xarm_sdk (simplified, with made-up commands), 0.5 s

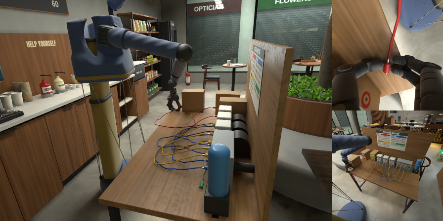R 529 23 2, 5 5 -100, -72 69 0, 19, tips 0 -21 158, 15 20 158, -15 20 160. Base. Camera 543 -1743 637, -5 94 -34, 100 4 -5
arm.set_servo_cartesian([528.6, 23.4, 1.6, -179.8, 3.8, -133.6])
arm.set_gripper_position(105)
arm.move_thumb(0.0, -21.4, 158.0)
arm.move_index(15.2, 19.9, 158.4)
arm.move_middle(-15.2, 20.0, 160.0)
base.move(0.0, 0.0, 0.0)

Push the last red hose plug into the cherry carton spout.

arm.set_servo_cartesian([528.7, 22.5, -3.4, -179.7, 3.9, -133.6])
arm.set_gripper_position(58)
arm.move_thumb(0.0, -16.7, 158.7)
arm.move_index(15.2, 16.2, 160.2)
arm.move_middle(-15.2, 13.6, 159.8)
